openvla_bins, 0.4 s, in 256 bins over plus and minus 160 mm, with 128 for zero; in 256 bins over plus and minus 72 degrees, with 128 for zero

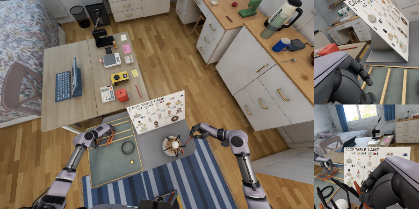R 205 181 686, -65 55 52, -44 -83 33, 0, tips 16 41 124, 21 54 126, 5 52 124, -12 43 56, -28 41 51. L -336 208 890, 23 39 89, -52 82 -23, 5, tips 15 -32 125, 22 -61 126, 5 -43 74, -11 -40 66, -27 -38 60. Base. Head 5 69. Camera 1006, 0 -36 -93

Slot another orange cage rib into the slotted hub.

128 128 128 128 128 128 0 128 128 128 128 128 128 128 128 128 128 128 128 128 128 128 109 132 153 153 104 148 14 128 128 128 128 128 128 128 128 128 128 128 128 128 128 128 128 128 128 128 128
